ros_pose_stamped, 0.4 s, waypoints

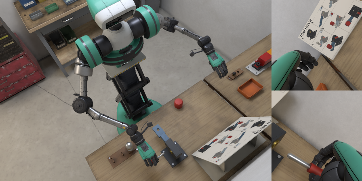R 636 -206 965, 40 0 -92, 92 3 40, 16, tips 15 30 124, 22 60 126, 5 61 125, -13 54 121, -28 56 109. L 439 441 1060, 37 19 -91, -90 30 -30, 75, tips 15 -2 124, 21 -91 125, 4 -92 125, -12 -92 122, -27 -90 109. Base. Camera 922 -333 2166, -52 21 -83, 53 84 -13
right_pose: {position: {x: 0.6358, y: -0.2057, z: 0.9648}, orientation: {x: 0.681, y: 0.703, z: 0.141, w: 0.145}}
right_gripper: {position: 0.0161}
right_thumb: {thumb_x: 0.0153, thumb_y: 0.0296, thumb_z: 0.1238}
right_index: {index_x: 0.0217, index_y: 0.0601, index_z: 0.1256}
right_middle: {middle_x: 0.0046, middle_y: 0.0612, middle_z: 0.1255}
right_ring: {ring_x: -0.0125, ring_y: 0.0538, ring_z: 0.1210}
right_little: {little_x: -0.0279, little_y: 0.0564, little_z: 0.1090}
left_pose: {position: {x: 0.4392, y: 0.4412, z: 1.0605}, orientation: {x: -0.591, y: 0.778, z: -0.036, w: 0.211}}
left_gripper: {position: 0.0745}
left_thumb: {thumb_x: 0.0147, thumb_y: -0.0019, thumb_z: 0.1240}
left_index: {index_x: 0.0209, index_y: -0.0911, index_z: 0.1250}
left_middle: {middle_x: 0.0039, middle_y: -0.0917, middle_z: 0.1250}
left_ring: {ring_x: -0.0125, ring_y: -0.0922, ring_z: 0.1215}
left_little: {little_x: -0.0271, little_y: -0.0897, little_z: 0.1090}
base: {forward: 0.0000, left: 0.0000, turn_left: 0.000}

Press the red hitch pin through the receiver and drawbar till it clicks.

right_pose: {position: {x: 0.6524, y: -0.1727, z: 0.9517}, orientation: {x: 0.683, y: 0.701, z: 0.143, w: 0.147}}
right_gripper: {position: 0.0014}
right_thumb: {thumb_x: 0.0173, thumb_y: 0.0502, thumb_z: 0.1169}
right_index: {index_x: 0.0201, index_y: 0.0456, index_z: 0.1201}
right_middle: {middle_x: 0.0047, middle_y: 0.0552, middle_z: 0.1231}
right_ring: {ring_x: -0.0122, ring_y: 0.0527, ring_z: 0.1201}
left_pose: {position: {x: 0.4391, y: 0.4412, z: 1.0609}, orientation: {x: -0.591, y: 0.778, z: -0.036, w: 0.211}}
left_gripper: {position: 0.0744}
left_index: {index_x: 0.0208, index_y: -0.0911, index_z: 0.1250}
left_middle: {middle_x: 0.0039, middle_y: -0.0916, middle_z: 0.1249}
left_ring: {ring_x: -0.0125, ring_y: -0.0921, ring_z: 0.1216}
left_little: {little_x: -0.0275, little_y: -0.0937, little_z: 0.1072}
